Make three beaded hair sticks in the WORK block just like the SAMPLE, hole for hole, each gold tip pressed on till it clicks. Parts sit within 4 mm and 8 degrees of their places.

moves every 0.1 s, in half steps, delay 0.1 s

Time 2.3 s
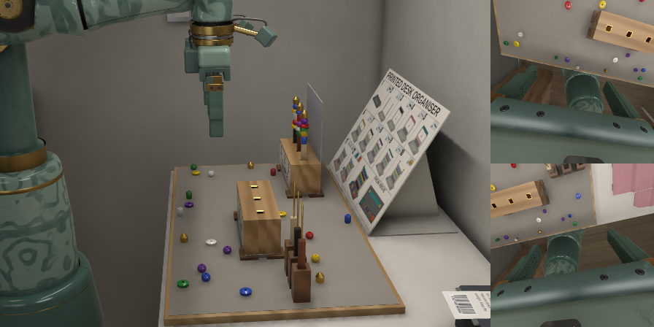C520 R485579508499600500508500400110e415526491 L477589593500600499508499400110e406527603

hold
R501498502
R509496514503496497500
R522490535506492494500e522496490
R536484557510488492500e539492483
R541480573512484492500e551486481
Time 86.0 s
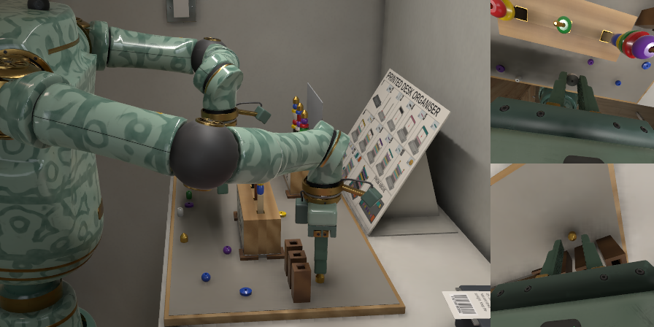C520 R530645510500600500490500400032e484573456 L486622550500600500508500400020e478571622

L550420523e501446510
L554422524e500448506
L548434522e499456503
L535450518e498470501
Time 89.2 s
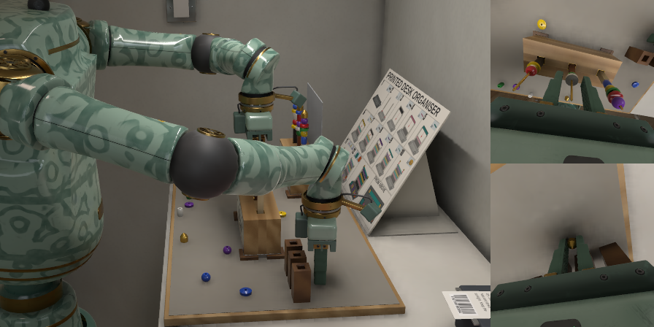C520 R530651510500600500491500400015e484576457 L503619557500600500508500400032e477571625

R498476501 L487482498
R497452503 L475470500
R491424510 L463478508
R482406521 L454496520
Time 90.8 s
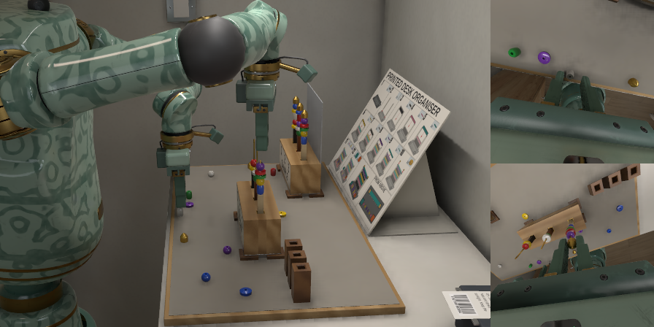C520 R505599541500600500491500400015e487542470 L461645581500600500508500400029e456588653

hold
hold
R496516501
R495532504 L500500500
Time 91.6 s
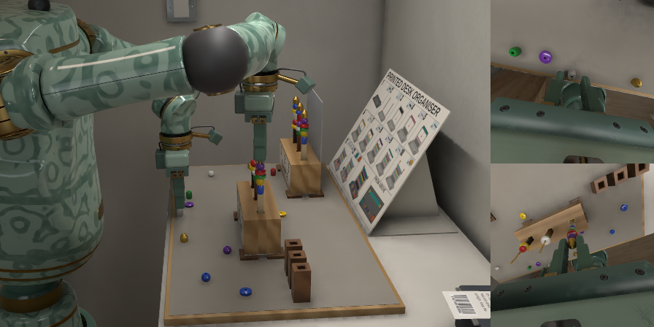C520 R505605541500600500491500400015e488545471 L461645582500600500508500400029e455589654

hold
hold
hold
hold
R497506499
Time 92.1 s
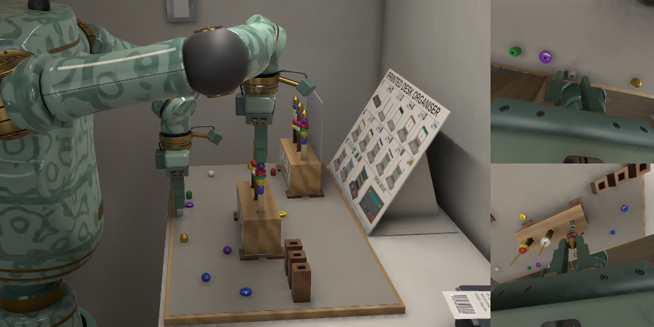C520 R505606541500600500491500400015e488545471 L461645581500600500508500400029e455589654

R497514499
R497518499
R499524498
hold
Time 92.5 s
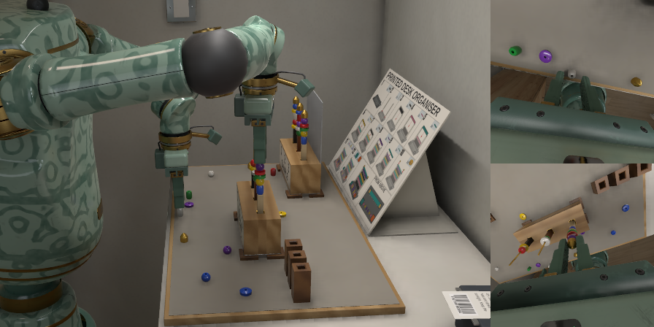C520 R504606541500600500491500400015e488546471 L460645581500600500508500400029e455589654

hold
hold
L500516500
R499520498 L501532502
R499510498 L503532501
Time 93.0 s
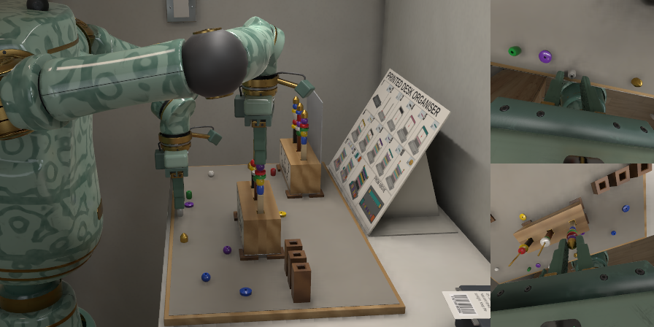C520 R505606541500600500491501400015e488546471 L460646581500600500508500400029e455590654

R499500498 L502524499
L500512500
hold
R498500501
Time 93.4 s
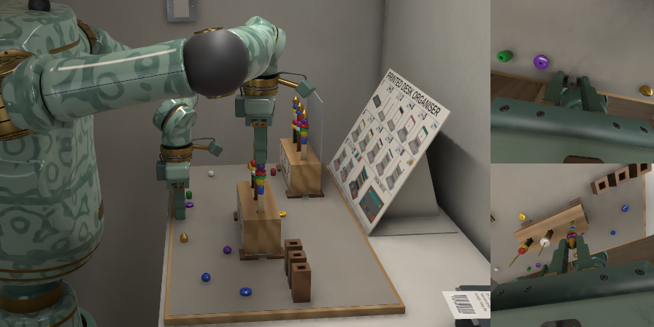C520 R505606541500600500491500400015e488546471 L461652582500600500508500400029e453593654

hold
R500500500500500500511 L500500500500500500472
hold
hold
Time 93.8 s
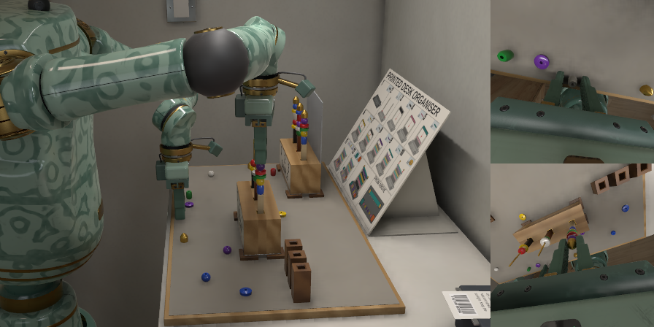C520 R505606541500600500491500400021e488545471 L460652582500600500508500400017e453593654

hold
R497494499
R497478499
R497460499
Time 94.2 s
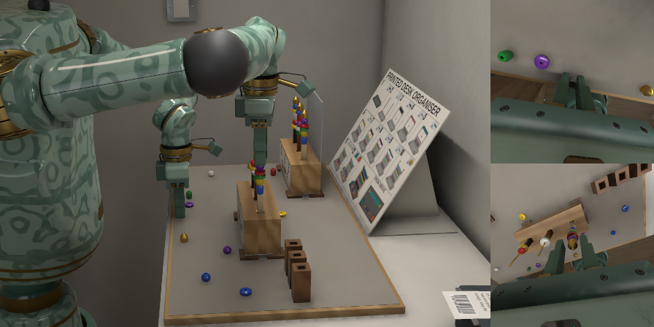C520 R505606541500600500491500400026e488545471 L460652582500600500508500400013e453593654

R486460496499498498500
R473476494499496496506 L500496500
R459518491499494496500 L501478497
R450560489500492494500e505536484 L508454497
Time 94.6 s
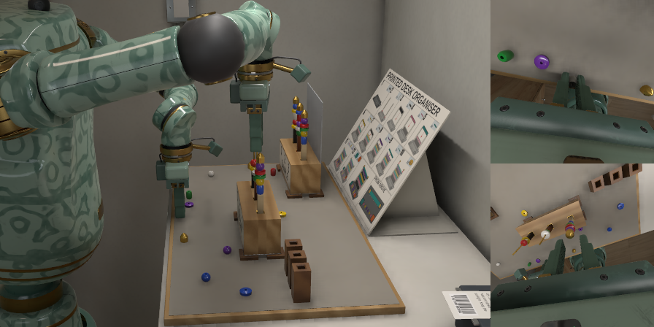C520 R502599540501600500492500400032e486540470 L460652582500600500508500400013e453593654

R452586489500490494500e509558482 L527432493
R459594491500490494500 L547418490
R468598492500490494500 L561414488
R475602494500490494500 L565416486e535440480
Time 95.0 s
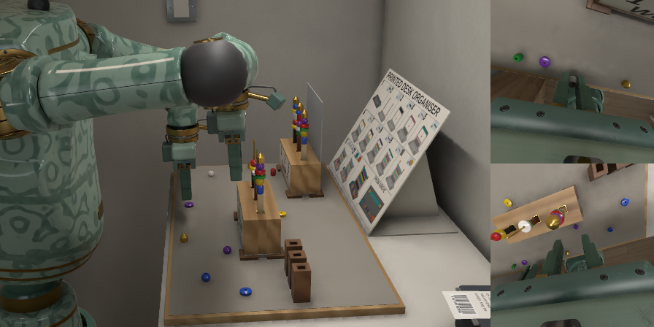C520 R492615538506600500499500400032e488550467 L466639581500600500508500400013e459584653

R482602496503492495500 L568418483e532446476
R489598498503492495500 L571420485e530448471
R495580497500492494500 L571420485
R498558501 L571420485
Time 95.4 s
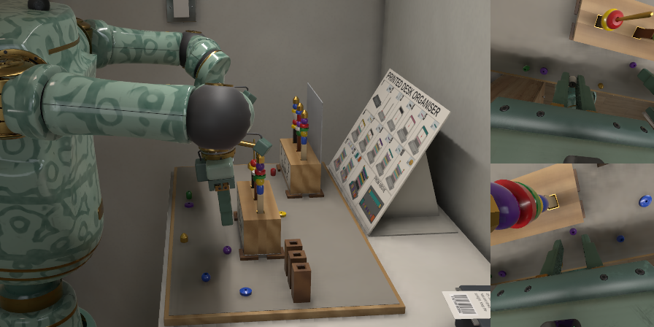C520 R488637537510599501505500400032e488565467 L481621578500600500508500400013e466571648

R498530501 L569422485
L567426486
L556444490
R500498500500498500500 L540466493
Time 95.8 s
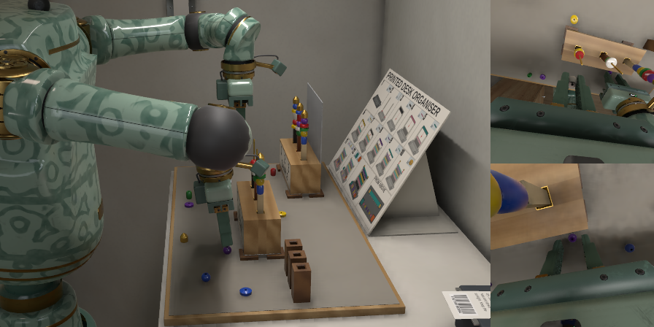C520 R488645537512599501507500400032e488571467 L496605575500600500508500400013e471559642

L521484495e508498485
hold
hold
L498500501
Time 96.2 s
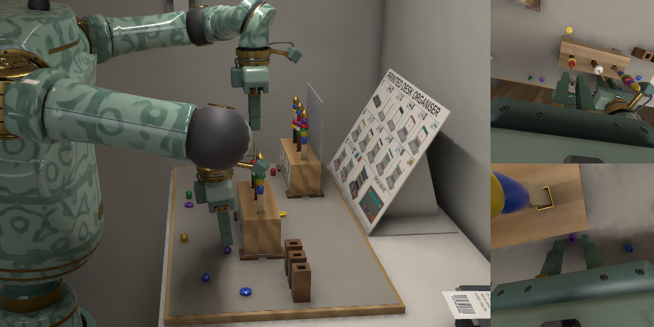C520 R488645537512599501508500400032e488571467 L502600573500600500508500400013e472557639

L498502501
L496514499
L493524498
L496524499
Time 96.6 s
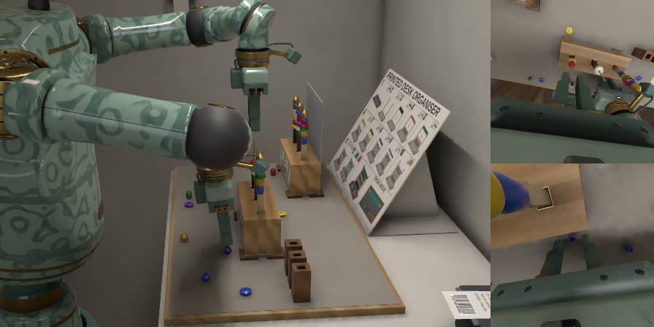C520 R488645537512599501508500400032e488571467 L501601573500600500508500400013e472558639

L503518501
L503514503
L503510501
L500506500
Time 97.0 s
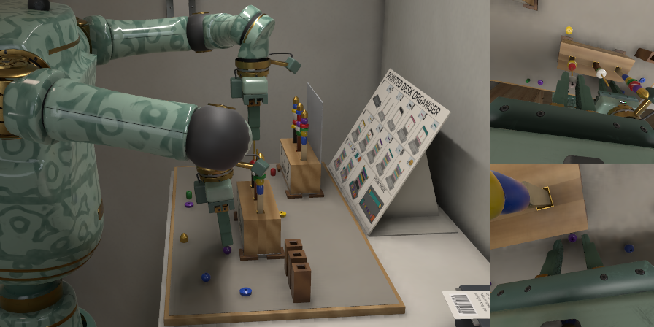C520 R488645537512599501508500400032e488571467 L501606574500600500508500400013e472561639

hold
hold
hold
L500512500
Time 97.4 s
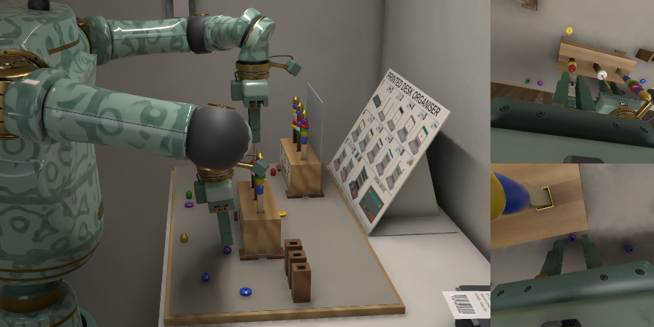C520 R488645537512599501508500400032e488571467 L501607574500600500508500400013e472562639

R498502501 L500526500
R500516500 L498536501
R500530500 L497536499
R500532500 L497530499
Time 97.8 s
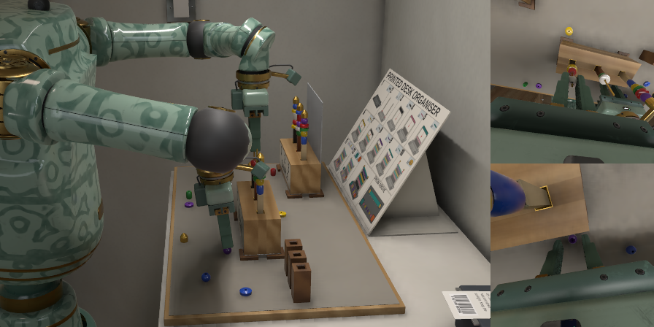C520 R488647537512599501508500400032e488572467 L501612574500600500508500400013e472565639

R500524500 L498520501
R498512501 L498512501
hold
hold
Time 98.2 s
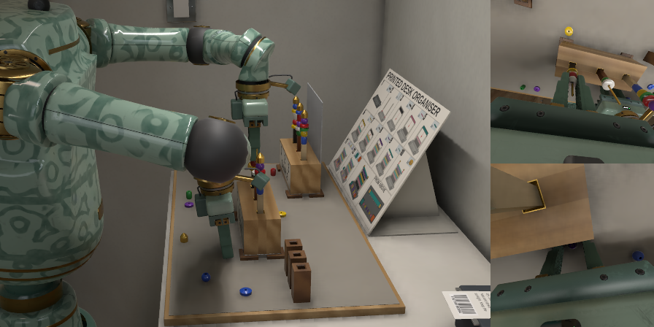C520 R488651537512599501508500400032e487575468 L501617574500600500508500400013e471568639

R500498500502500499468 L500498500500500500511
hold
hold
hold
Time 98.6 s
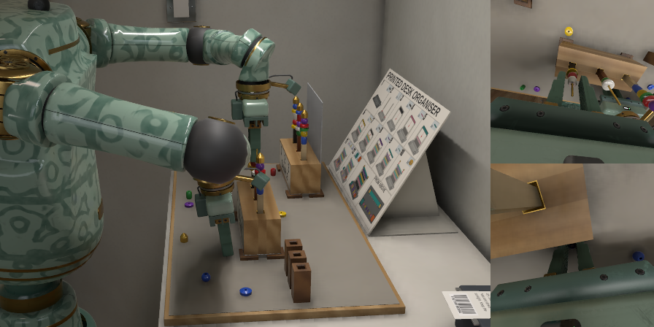C520 R488651537512599501508500400016e487575467 L501617574500600500508500400024e471568639

R497496499 L500496500
R497480499 L508480499e504496492
R500458500 L517460501
R501432502 L520436508502498499500
R501412504498500501500 L517422518501496497505
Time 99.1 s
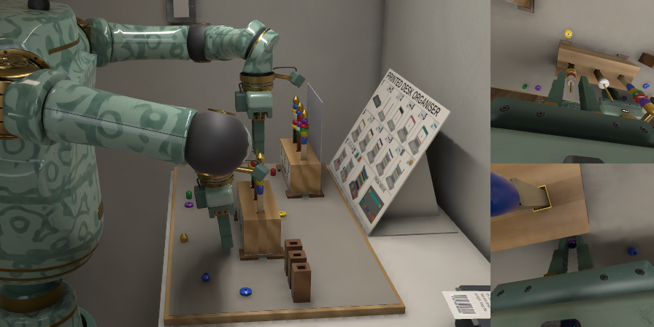C520 R488645537512599502508501400016e487572467 L504611574500600500508500400024e472567639

R504402507 L513436546501494497500
R508400512 L511470576501494496500
R513402519e500436513 L511508595501494496500e462520563
R517406526 L511534595501494496500
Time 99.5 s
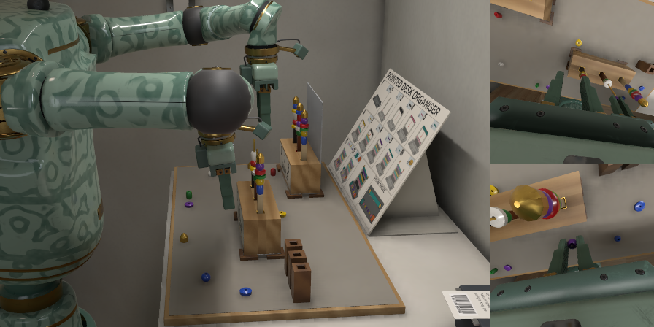C520 R490625539512599501508500400016e488558467 L507601585503600500512500401029e469558644

R525414536 L510552592501494497500
R534420543 L510558587501496497500
R541430554 L510562585503494495500
R543442559 L509564583503494495500
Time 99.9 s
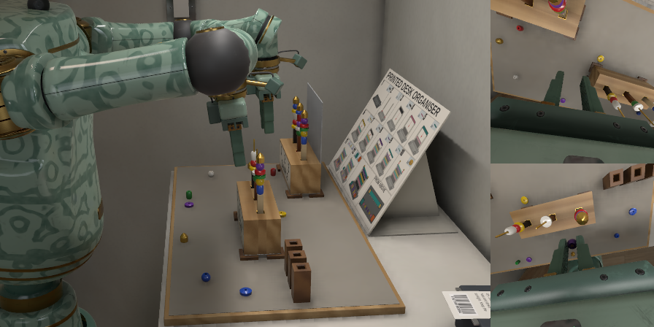C520 R496607547512599501508500400016e488546474 L509612605505600501516500401029e460567656

R539460552 L509566582501494496500
R527478537 L510568581501494496500
R515492518 L510570579501494496500
L509570577503494495500
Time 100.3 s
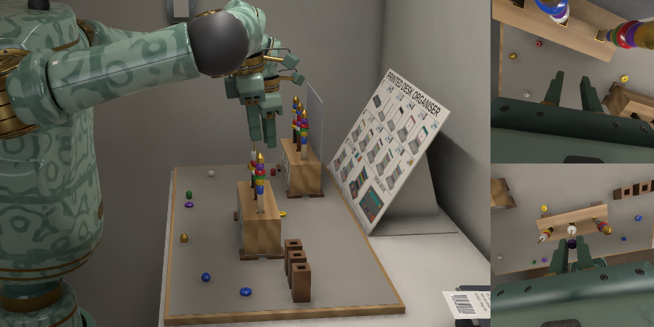C520 R503600557511599501508500400016e488541484 L511626622508600502521500402029e450575664

L509568577503494495500e463536517
L509568575501494496500
L506556561501496496500
L505538545501496497500
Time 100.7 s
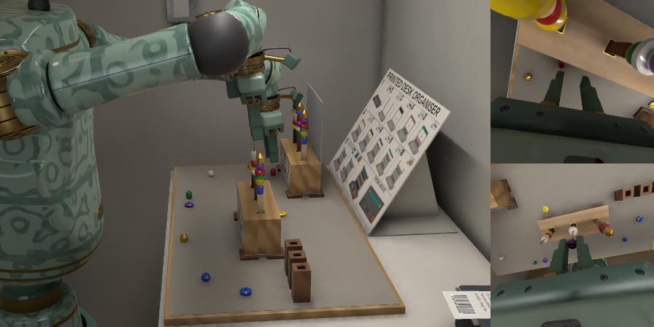C520 R503600557512599501508500400016e488542485 L513641638511599503525500403029e443582667

L503518522
hold
L500500500
hold
R498500501
